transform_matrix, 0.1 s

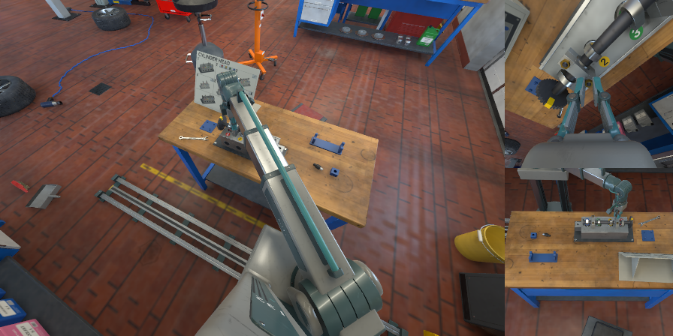R 506 556 161, 0 0 -100, -68 -74 0, 12. Base. Head 27 60. Camera 14 200 777, 45 23 -87, 46 -89 0
matrix: 0.735 -0.678 0.000 0.506 -0.678 -0.735 -0.002 0.556 0.001 0.001 -1.000 0.161; gripper: 0.012
base: 0.000 0.000 0.000
head: 0.474 1.046

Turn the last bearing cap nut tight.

matrix: 0.482 -0.876 0.000 0.506 -0.876 -0.482 -0.002 0.557 0.001 0.001 -1.000 0.161; gripper: 0.006
head: 0.473 1.046
